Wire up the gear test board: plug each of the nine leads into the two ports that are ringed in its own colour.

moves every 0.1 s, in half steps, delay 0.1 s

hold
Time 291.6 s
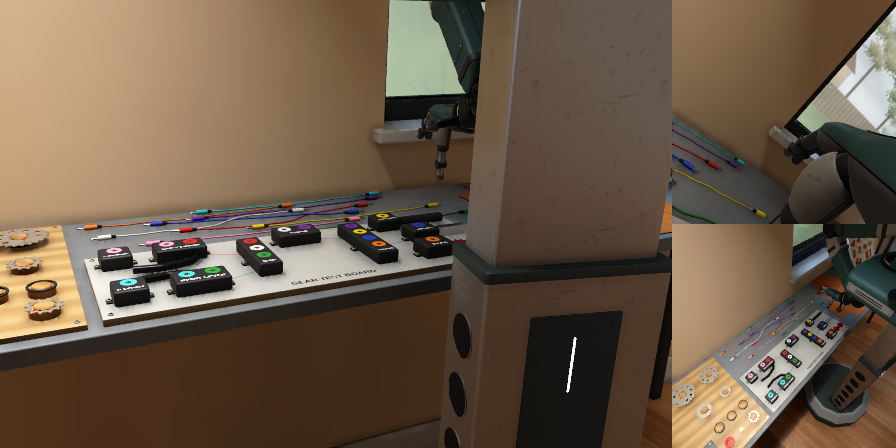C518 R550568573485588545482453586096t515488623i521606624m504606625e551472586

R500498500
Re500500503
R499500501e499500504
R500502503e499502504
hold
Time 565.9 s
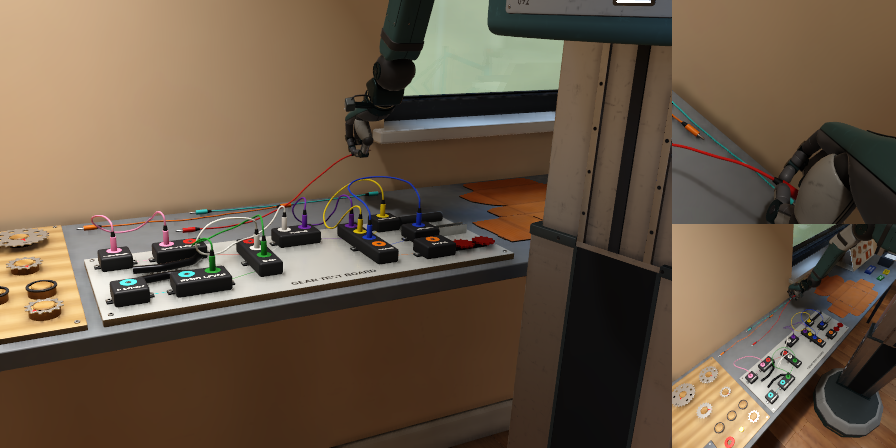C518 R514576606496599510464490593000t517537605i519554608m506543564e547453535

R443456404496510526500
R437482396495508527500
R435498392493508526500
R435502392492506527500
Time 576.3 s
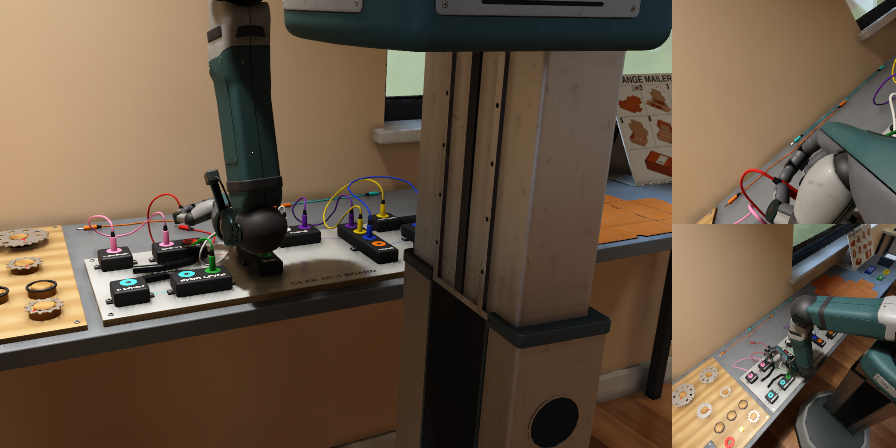C518 R437589527407521531532502595000t518537605i519554607m506545563e471492493

hold
R501500501
hold
hold
R500506500
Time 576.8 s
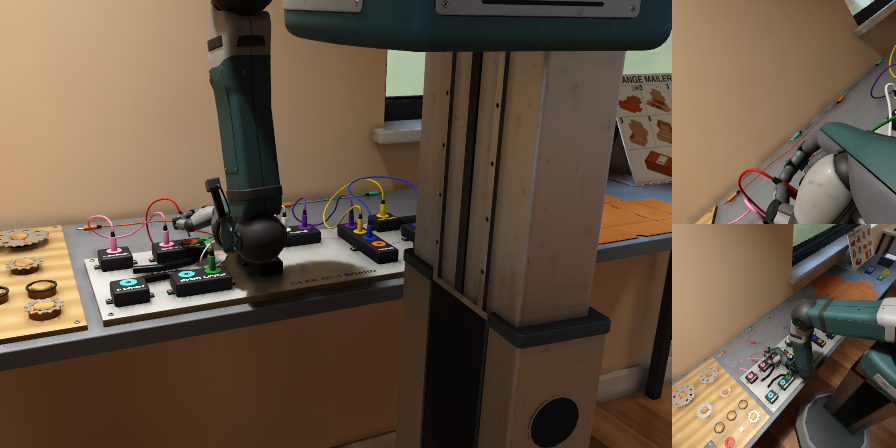C518 R437590527407521531532502595000t518537605i519554607m506545563e471493493

R499510501
R499512501
R500510500
R501506499
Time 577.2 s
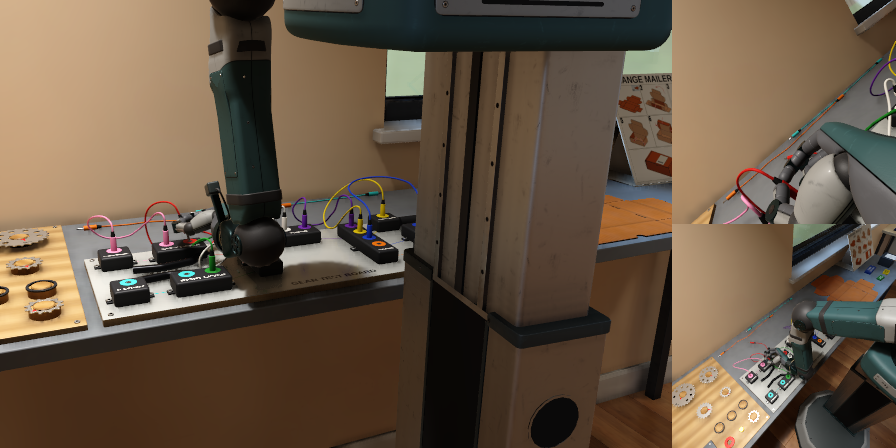C518 R437592527407521531532502595000t518537605i519554607m506545563e471495492

R503504500
R504502498
R505502497
R506502500
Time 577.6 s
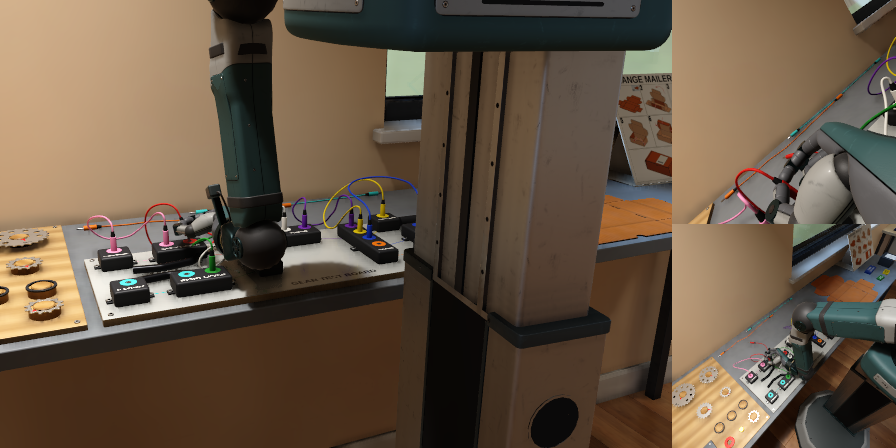C518 R438592527407521531532502595000t518537605i519554607m506545563e472496492

R506502502499502501500
R508502499
R512502495499502499500
R512504492498500493500
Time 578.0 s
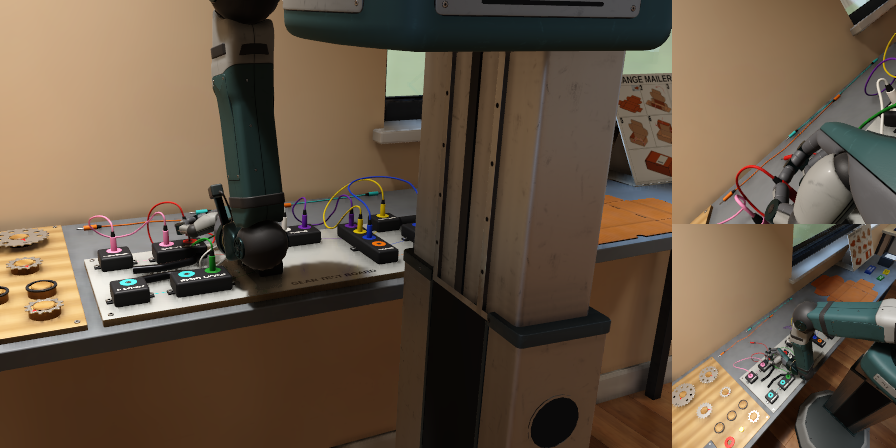C518 R439592527407520532533503594000t519537605i519554608m506545563e472496492

R511504491495500488500
R511506491493498483500
R508506491493498481500
R502506494491496476500
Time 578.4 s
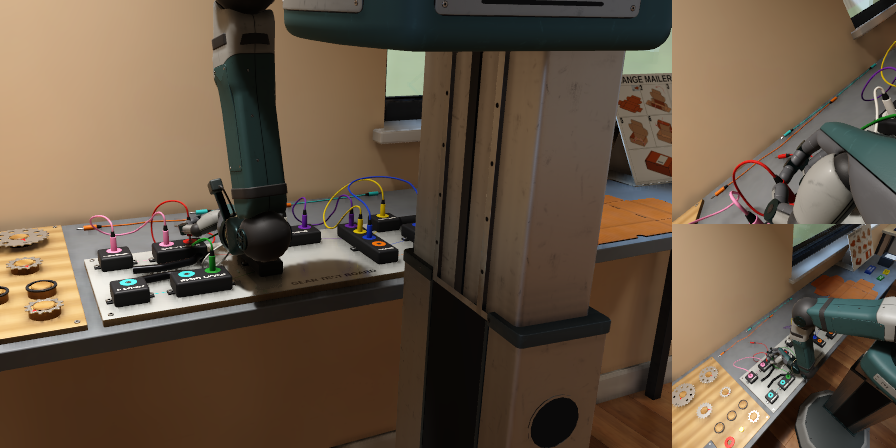C518 R440593526410531531533502594000t519536606i519554608m506545563e472491494

R498506496490494475500
R501506496495498488500
R504504496502502504500i504482485
R504504496500500503500
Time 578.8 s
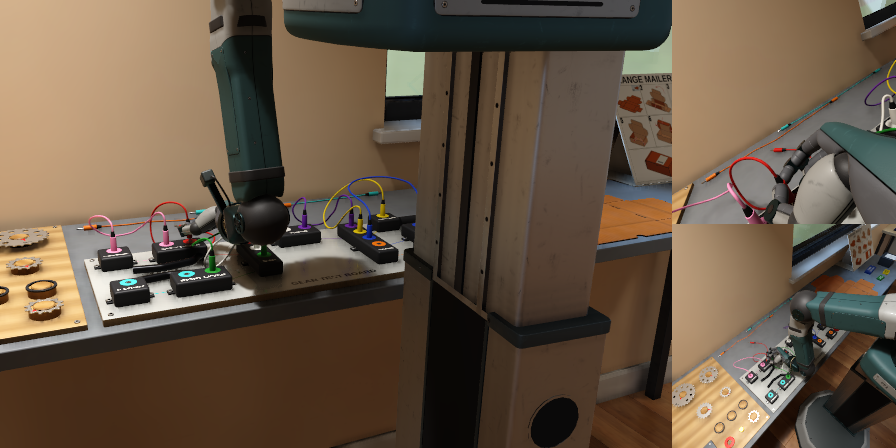C518 R440594526412539528531502595000t519536606i519554608m506545563e471488495

R501504496495498493500
R500502497497498492500
hold
hold
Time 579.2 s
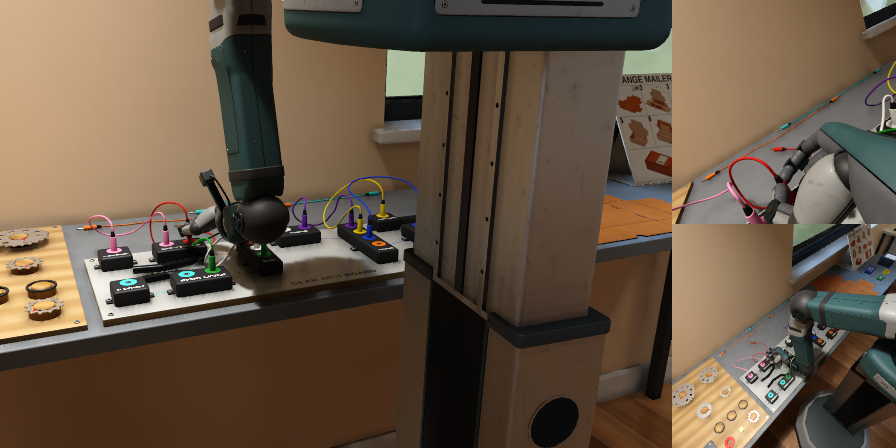C518 R440594526413542527531502595000t519536606i519554608m506545563e471487495

R504502496499500499500
hold
R503502497500498494500t501513493i503486489
R501502499498490469500t500504498i501495497
R501500499493478441500t500499500i500501500
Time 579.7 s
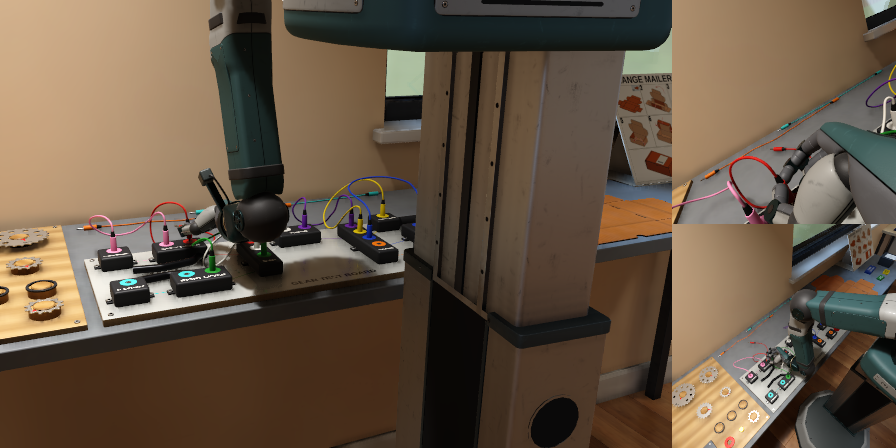C518 R440594526416549525528500596000t519536606i519554608m506545563e470484496

R499494499491466423500t500497501i500503500
R496486502491458420500t500496500i500504500
R496482502490460435500
R496484502491466452500
